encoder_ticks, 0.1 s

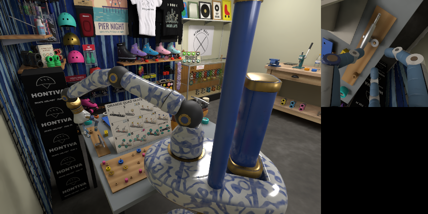R joints 9 64 9 54 -21 74 -44, 634 -103 887, -18 -19 -97, 65 71 -26, 46, tips 0 -31 146, 27 15 147, -27 15 146. Torso joints 570. Base. Camera 5 606 1424, 25 -88 -40, -96 -27 0
2154,2776,2154,2660,1810,2886,1546,46,0,-31,146,27,15,147,-27,15,146,570,0,0,2048

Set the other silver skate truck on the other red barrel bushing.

2168,2784,2150,2689,1808,2844,1546,46,0,-31,146,27,15,147,-26,15,146,570,0,0,2048
